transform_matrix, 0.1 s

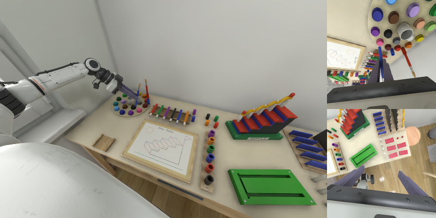R 329 -419 1107, 17 -4 -98, -26 -97 0, 128. L 528 438 879, 43 -48 -76, 75 67 0, 11. Base. Head 29 43. Camera 142 40 1276, 64 35 -68, 48 -88 0
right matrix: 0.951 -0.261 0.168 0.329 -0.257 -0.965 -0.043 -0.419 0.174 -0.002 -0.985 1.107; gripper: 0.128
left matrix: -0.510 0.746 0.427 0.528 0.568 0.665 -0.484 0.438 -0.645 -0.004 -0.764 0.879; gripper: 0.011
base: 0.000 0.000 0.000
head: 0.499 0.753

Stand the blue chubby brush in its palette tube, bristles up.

right matrix: 0.951 -0.261 0.168 0.328 -0.257 -0.965 -0.044 -0.419 0.173 -0.002 -0.985 1.107
left matrix: -0.476 0.698 0.535 0.563 0.460 0.716 -0.525 0.435 -0.749 -0.004 -0.662 0.881; gripper: 0.000
base: 0.000 0.000 -0.001
head: 0.497 0.754
